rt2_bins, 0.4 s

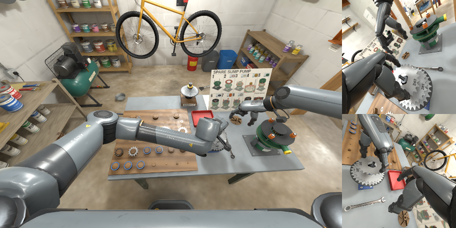R 504 -358 208, 0 -1 -100, 61 80 -1, 50, tips 16 1 124, 28 91 125, 6 44 75, -13 40 66. L 447 -233 171, 12 -11 -99, -71 69 -16, 53, tips 16 1 123, 28 -90 123, 6 -45 64, -14 -43 56. Base. Head 0 50. Camera 127 -1 707, 64 0 -77, 0 -100 0

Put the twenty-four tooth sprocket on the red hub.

0 128 128 128 128 128 128 123 128 128 128 128 128 128 128 128 128 128 128 128 130 128 120 123 135 128 156 128 128 128 128 128 128 128 128 128 128 128 128 128 128 128 128 128
